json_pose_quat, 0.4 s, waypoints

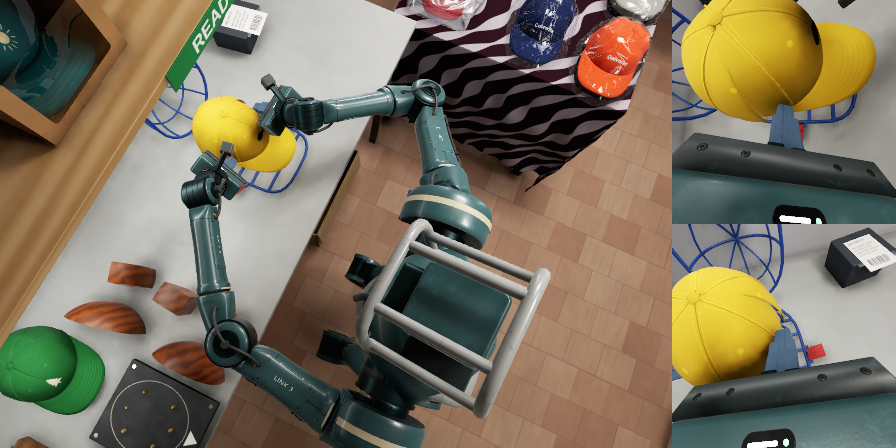R 557 -356 146, 75 -17 -64, -14 -99 9, 0. L 566 -200 133, 16 -62 -77, -90 23 -37, 0. Base. Camera 188 68 1108, 8 -22 -97, -93 -37 1
{"right": {"position": [0.557, -0.356, 0.146], "rotation": [0.070, 0.904, -0.047, 0.419], "gripper": 0.000}, "left": {"position": [0.566, -0.200, 0.133], "rotation": [0.115, 0.532, -0.776, 0.318], "gripper": 0.000}, "base": [0.000, 0.000, 0.000]}

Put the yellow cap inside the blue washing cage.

{"right": {"position": [0.555, -0.367, 0.104], "rotation": [0.094, 0.900, -0.095, 0.415]}, "left": {"position": [0.579, -0.215, 0.091], "rotation": [0.133, 0.486, -0.806, 0.311]}}
